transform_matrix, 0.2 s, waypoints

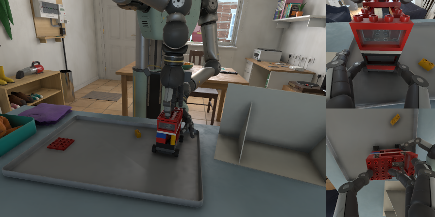R 513 -288 166, 1 0 -100, -68 74 -1, 35, tips 0 -27 145, 23 78 145, 0 26 147, -23 78 145. L 452 -221 48, 62 -65 -44, -74 -66 -7, 58, tips 0 39 145, 23 -77 145, 0 -36 147, -23 -78 145. Base. Camera 984 -638 410, -76 52 -38, 54 84 6
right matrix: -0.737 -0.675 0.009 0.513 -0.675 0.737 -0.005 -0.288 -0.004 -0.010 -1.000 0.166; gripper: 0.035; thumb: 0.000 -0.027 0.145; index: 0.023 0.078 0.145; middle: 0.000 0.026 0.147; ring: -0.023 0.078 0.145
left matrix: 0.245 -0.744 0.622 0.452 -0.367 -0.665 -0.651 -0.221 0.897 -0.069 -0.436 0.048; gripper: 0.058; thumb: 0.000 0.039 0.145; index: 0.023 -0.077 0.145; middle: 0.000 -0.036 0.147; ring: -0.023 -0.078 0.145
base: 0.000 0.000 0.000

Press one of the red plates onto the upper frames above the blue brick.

right matrix: -0.738 -0.675 0.006 0.513 -0.675 0.738 -0.004 -0.288 -0.002 -0.007 -1.000 0.151; gripper: 0.021; thumb: 0.000 -0.012 0.141; middle: 0.000 0.005 0.140
left matrix: 0.245 -0.745 0.621 0.452 -0.368 -0.664 -0.651 -0.221 0.897 -0.069 -0.437 0.048; gripper: 0.043; thumb: 0.000 0.021 0.141; index: 0.023 -0.078 0.145; middle: 0.000 -0.007 0.139
